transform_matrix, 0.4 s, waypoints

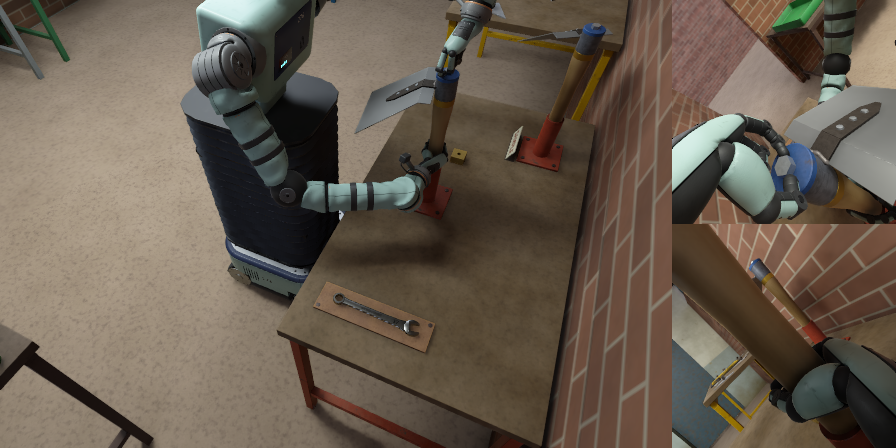R 496 34 845, -47 88 0, 88 47 0, 0, tips 13 39 102, 18 47 102, 4 38 103. L 515 1 1078, 0 1 -100, 18 98 1, 10, tips 14 -24 90, 19 -55 92, 5 -38 53. Base. Camera 674 -906 1657, -28 56 -78, 91 42 -3
right matrix: -0.002 0.882 -0.472 0.496 0.003 0.472 0.882 0.034 1.000 0.001 -0.004 0.845; gripper: 0.000; thumb: 0.013 0.039 0.102; index: 0.018 0.047 0.102; middle: 0.004 0.038 0.103
left matrix: -0.984 0.177 -0.002 0.515 0.177 0.984 0.010 0.001 0.004 0.010 -1.000 1.078; gripper: 0.010; thumb: 0.014 -0.024 0.090; index: 0.019 -0.055 0.092; middle: 0.005 -0.038 0.053
base: 0.000 0.000 0.000

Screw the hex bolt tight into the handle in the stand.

right matrix: -0.002 0.883 -0.469 0.495 0.003 0.469 0.883 0.034 1.000 0.000 -0.003 0.845; thumb: 0.012 0.048 0.098; index: 0.017 0.044 0.101; middle: 0.004 0.035 0.101
left matrix: -0.766 -0.642 -0.002 0.514 -0.642 0.766 0.005 0.003 -0.002 0.005 -1.000 1.078; gripper: 0.014; thumb: 0.014 -0.022 0.090; index: 0.019 -0.059 0.092; middle: 0.005 -0.037 0.054
base: 0.000 0.000 0.001
